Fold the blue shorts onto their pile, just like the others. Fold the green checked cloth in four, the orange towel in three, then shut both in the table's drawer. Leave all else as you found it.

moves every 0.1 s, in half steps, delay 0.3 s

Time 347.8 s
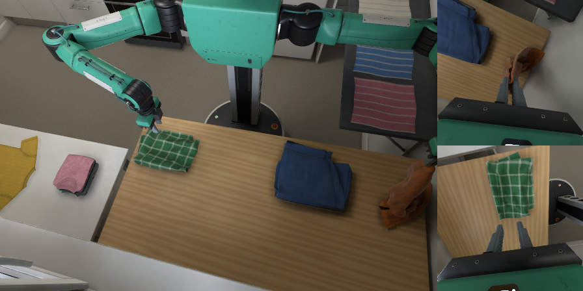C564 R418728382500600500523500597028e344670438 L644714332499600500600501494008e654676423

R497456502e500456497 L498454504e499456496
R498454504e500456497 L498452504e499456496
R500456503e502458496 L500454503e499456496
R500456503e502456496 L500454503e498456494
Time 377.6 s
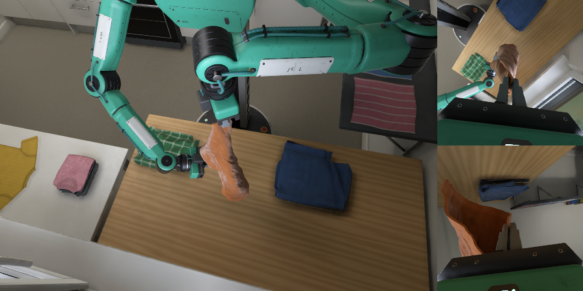C564 R481748351593534514485500599003e376692410 L490644334501600500529500404008e579606353

hold
hold
hold
hold
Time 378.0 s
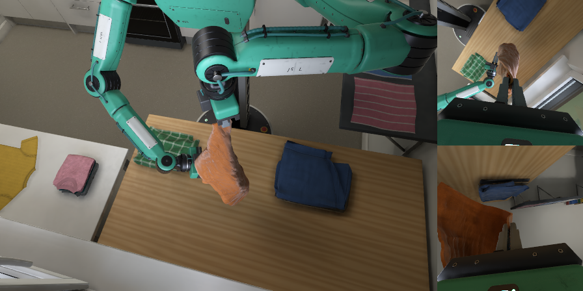C564 R481748351593534514485500599003e376692410 L490644334501600500529500404008e579606353

hold
hold
hold
hold
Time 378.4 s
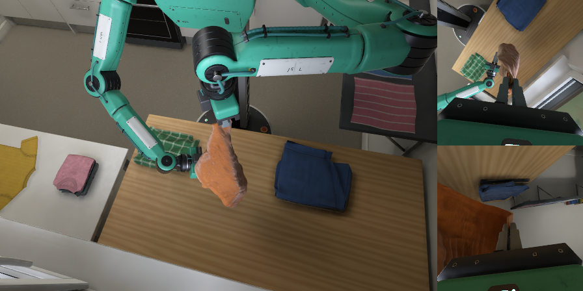C564 R481748351593534514485500599003e376692410 L490644334501600500529500404008e579606353

hold
hold
hold
hold
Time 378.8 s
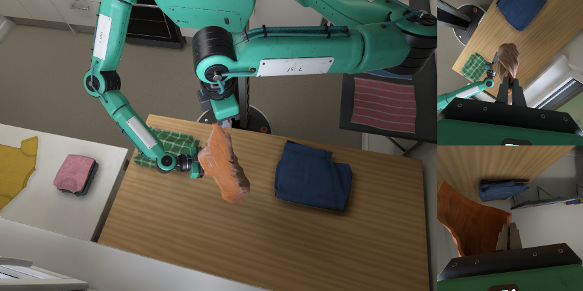C564 R481748351593534514485500599003e376692410 L490644334501600500529500404008e579606353

hold
hold
Re510514510
Re514524517
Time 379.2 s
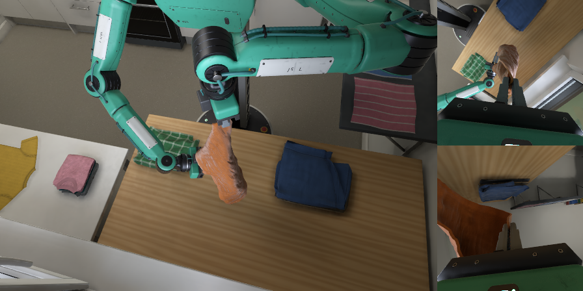C564 R481748351593534514485500599003e376692410 L490644334501600500529500404008e579606353

R498496504500502500500 L497498502
R494492509500508503500e487506517 L494498499500496500500
R489484513499514508500e466496522 L489498495500492500500
R484478519499520513500e449486525 L483498490500488500500
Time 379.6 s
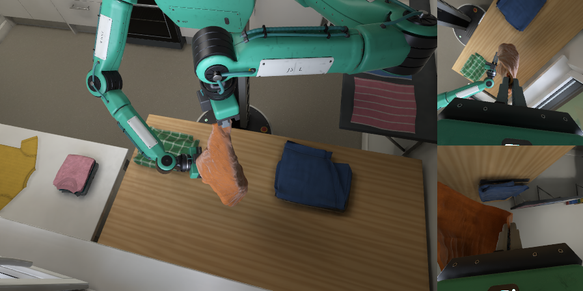C564 R481748351593534514485500599003e377694412 L490644334501600500529500404008e579606353

R480474524499526516500e435470520 L479496488498486501500
R478470528499528516500e431456510 L477496485498484501500
R481466528502530516500 L477498485498484501500
R482464530503530518500 L477500485500484500500
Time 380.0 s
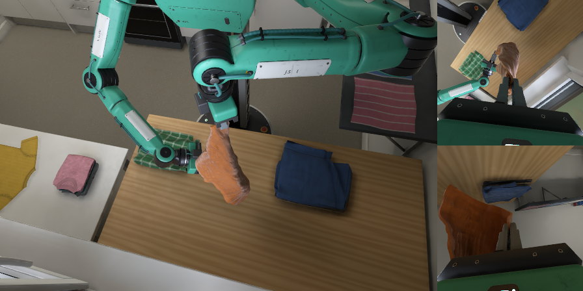C564 R479746353592540505494500600003e370693417 L489644332501600500534500406008e577606352

R485466528503528518500 L479500485500484500500
R488472521502524513500e474394440 L483498487500486500500
R495476523506516508500e488432462 L489498491498490501500
R499476526506512505500e487494509 L488498494498492501500
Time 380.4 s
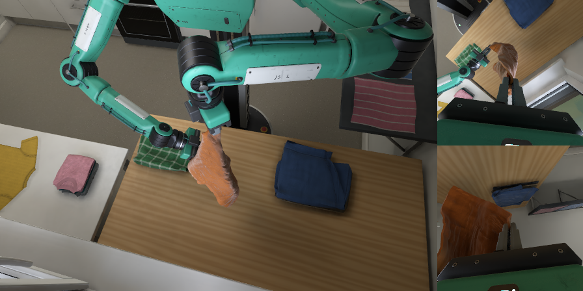C564 R475740359585551486516500599003e356680416 L484644329500600500544500410008e573605350

R494476526505516511500e485544551 L486496495500490500500
R489470525506524515500e488562565 L480494492500486500500
R484464526507530520500e495556558 L475496489500484500500
R487460529507530520500e501538536 L474500484500484500500
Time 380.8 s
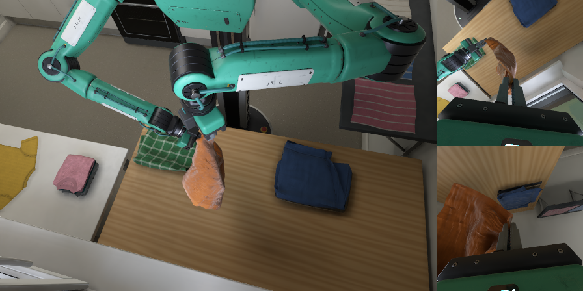C564 R473735362578558477528500596003e351667410 L481645326500600500551500414008e569605349

R488458528510528520500e507524517 L476500483500484500500
R491458529512528521500e513516501 L477500485500484500500
R492458530514528519500e519510486 L477498485500484500500
R492458533514528519500e521504475 L475498486500484497500
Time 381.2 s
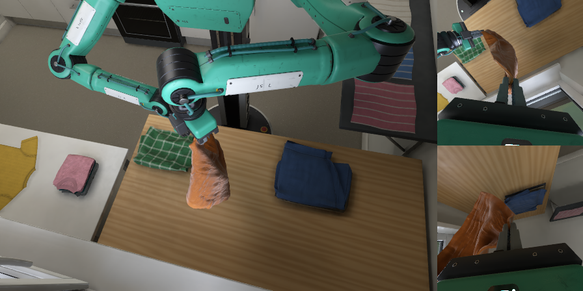C564 R470728368565569467546500589003e349678422 L476644323500600500560500420008e564604348

R493456535516526518500 L475498489500482497500
R492454533517526520500 L475496489502484499500
R493454535518526519500 L473498487502484499500
R495454533520526518500 L475498486502484499500
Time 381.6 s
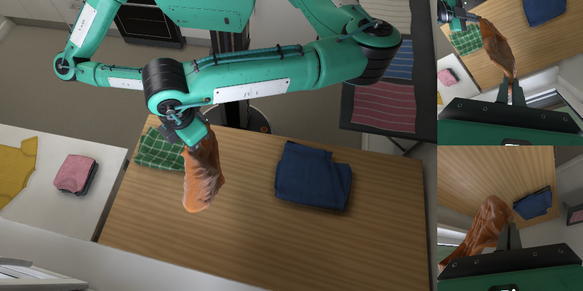C564 R468719374547580462563500578003e353681420 L471645319501600501569500428008e557604346

R495452533519526516500e539480445 L475498489502484499500
R495450533519526516500e540472442 L475498489502484499500
R496446535519526513500e543476447 L473498490502484499500
R497444534521528512500e541466444 L475498489502484499500
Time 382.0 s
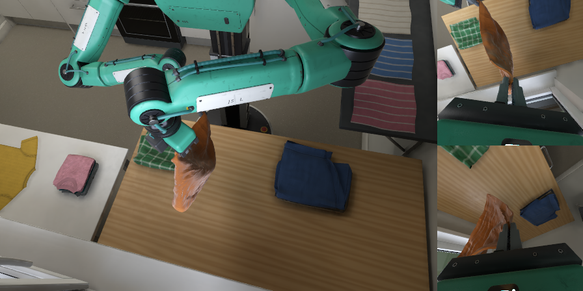C564 R466710381530589466576500565003e360680412 L465645316502600503577500437008e550603345

R498442531520528510500e535440435 L476498490502486499500
R499438530520528510500e527420434 L476498490502486499500
R499438530519530509500e523412439 L474498491503486498500
R499436530519530506500e515406449 L474498491503484498500
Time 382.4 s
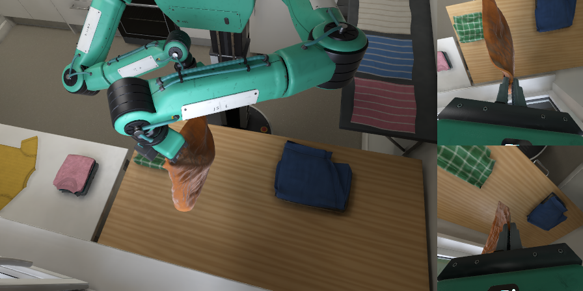C564 R465699388515595474587500549003e369675400 L459645313503600505584500446008e543603345

R498434528519530506500e513400456 L475500493502486499500
R498432528518528504500e503398466 L475500493502486499500
R501432529517528503500e499392474 L477500495503488498500
R500432527518528502500e494388485 L478498494503488498500
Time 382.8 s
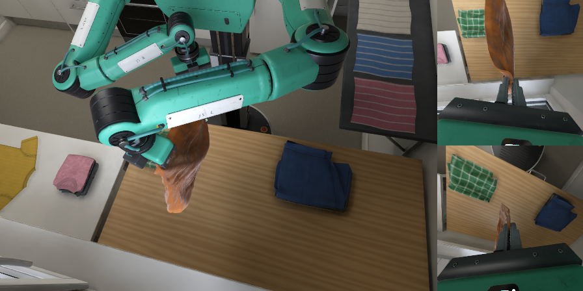C564 R465686393505599485595500530003e375657387 L454645310504600508589500455008e535603345

R500432524518528502500e493388493 L478498494503488500500
R500432524516526501500 L479498495503488500500
R502432523514526499500e492422506 L480500497503488498500
R504432522513526498500e489436508 L480500497503488498500
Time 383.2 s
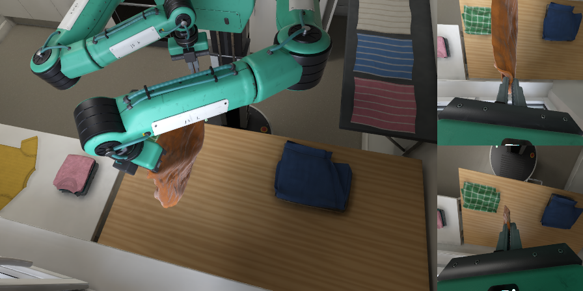C564 R464671398500600497599500510003e376634381 L449645308505599511593500463008e528603345

R502434520512524499500 L480500497503490500500
R502442520509522499500 L483502497503492500500
R503450515509518499500 L487498499502494499500
R504464512506514498500 L493500500502496499500
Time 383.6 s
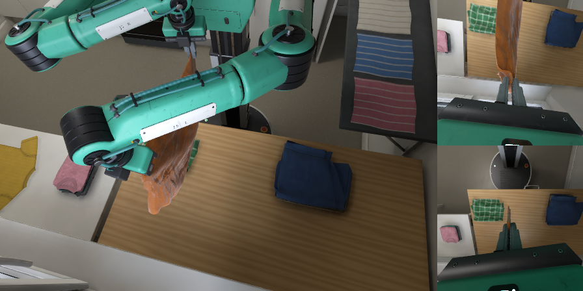C564 R465657403501600507600500491003e375616381 L444645306504599514596500472008e521603346

R503476508504508499500 L496498501500496500500
L500498503500498500500
hold
L502498503
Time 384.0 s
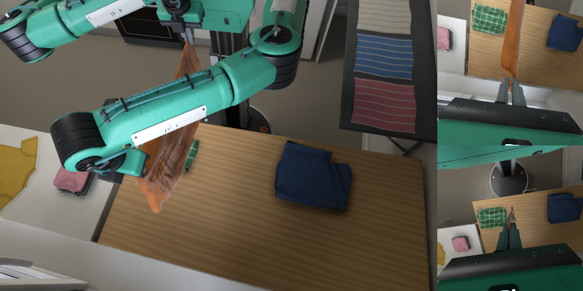C564 R465647406503599513598500478003e375610382 L441646305504599517597500476008e516604347

hold
hold
hold
hold
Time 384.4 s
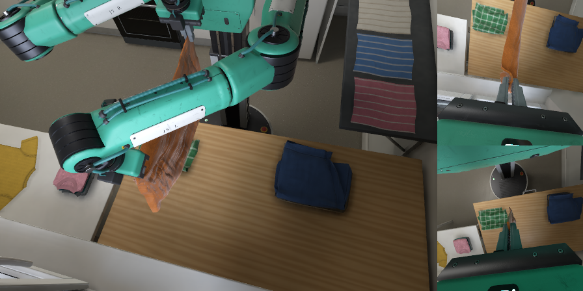C564 R465646406503599514597500477003e375610382 L441646305504598517597500477008e516604347

L501498504
R502500503
hold
hold
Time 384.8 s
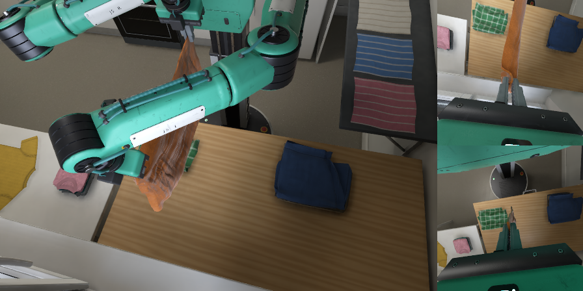C564 R465646406503599514597500477003e375610382 L441646305504599517597500477008e516604347

R502498503
hold
hold
hold
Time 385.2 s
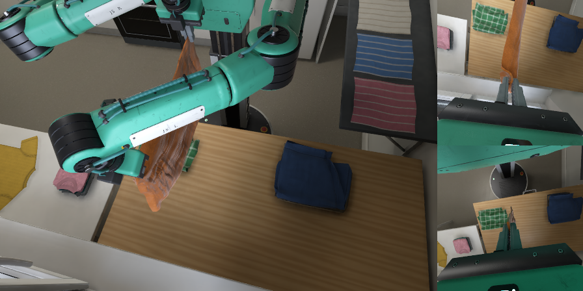C564 R465646406503599514597500477003e375610382 L441646305504599517597500477008e516604347

hold
hold
hold
hold
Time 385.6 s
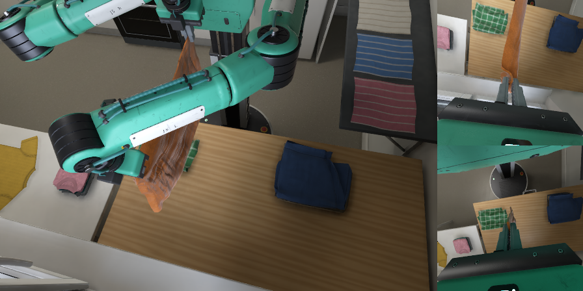C564 R465646406503599514597500477003e375610382 L441646305504599517597500477008e516604347

hold
hold
hold
hold
